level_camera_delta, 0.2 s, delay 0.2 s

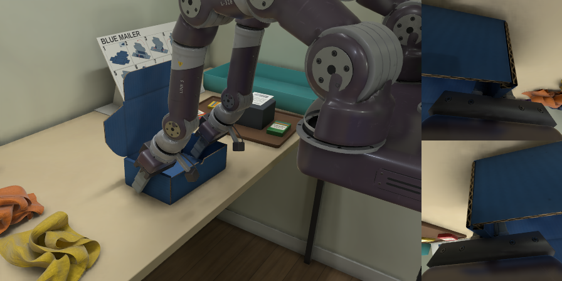R -13 560 1096, -42 85 32, -59 1 -81, 13. L -147 562 911, -43 86 26, -59 -6 -80, 20. Base. Camera 586, 2 43 90, 100 -4 0

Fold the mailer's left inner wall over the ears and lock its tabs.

R498497502501501502513 L500498502503500501506 B500500500
